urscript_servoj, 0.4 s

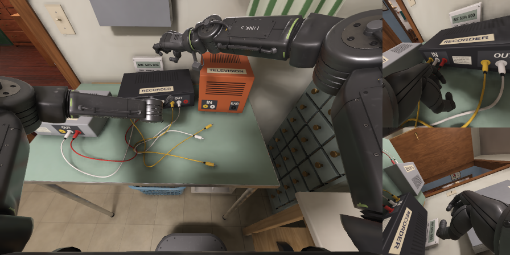R joints 111 13 -117 68 -10 17 96, 662 91 280, 52 35 -78, 6 89 45, 13, tips 14 21 90, 14 58 91, 5 37 62, -8 34 55, -18 33 50. L joints 95 33 -118 104 45 -75 145, 582 149 50, 29 -24 -93, -61 -79 1, 13, tips 14 -22 90, 14 -58 92, 6 -36 62, -8 -33 56, -18 -33 50. Torso joints 741. Base. Head 0 50. Camera 129 0 528, 64 0 -77, 0 -100 0
servoj([1.9456, 0.2321, -2.0375, 1.1869, -0.1809, 0.2910, 1.6766]) # right
rq_move(212) # right
set_thumb([0.014, 0.021, 0.090]) # right
set_index([0.014, 0.058, 0.091]) # right
set_middle([0.005, 0.037, 0.062]) # right
set_ring([-0.008, 0.034, 0.055]) # right
set_little([-0.018, 0.033, 0.050]) # right
servoj([1.6649, 0.5838, -2.0543, 1.8091, 0.7830, -1.3029, 2.5309]) # left
rq_move(215) # left
set_thumb([0.014, -0.022, 0.090]) # left
set_index([0.014, -0.058, 0.092]) # left
set_middle([0.006, -0.036, 0.062]) # left
set_ring([-0.008, -0.033, 0.056]) # left
set_little([-0.018, -0.033, 0.050]) # left
set_torso([0.741])
set_base([0.000, 0.000, 0.0000])
set_head([-0.0015, 0.8729])

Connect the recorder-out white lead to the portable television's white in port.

servoj([1.9583, 0.2424, -2.0429, 1.2146, -0.1805, 0.2777, 1.6822]) # right
rq_move(211) # right
set_thumb([0.015, 0.021, 0.090]) # right
set_ring([-0.008, 0.033, 0.055]) # right
set_little([-0.017, 0.033, 0.049]) # right
servoj([1.6690, 0.5874, -2.0538, 1.8241, 0.7807, -1.3124, 2.5388]) # left
rq_move(214) # left
set_little([-0.018, -0.033, 0.049]) # left
set_base([-0.025, 0.005, -0.0703])
set_head([0.0001, 0.8722])
